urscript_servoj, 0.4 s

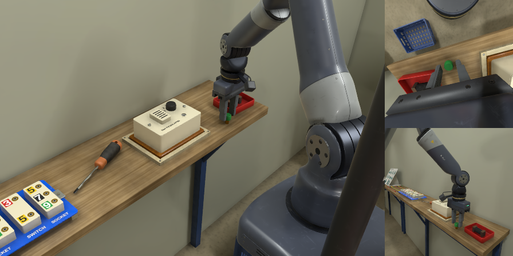R joints 16 43 92 1 45 -24, 486 -120 35, 0 1 -100, -13 99 1, 36. Torso joints 525. Base. Camera -242 671 720, 61 -55 -57, -64 -76 4
servoj([0.2786, 0.7455, 1.6105, 0.0110, 0.7855, -0.4184])
rq_move(172)
set_torso([0.525])
set_base([0.000, 0.000, 0.0000])

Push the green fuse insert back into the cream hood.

servoj([0.2780, 0.7469, 1.6181, 0.0081, 0.7706, -0.4159])
set_base([0.000, 0.000, -0.0002])
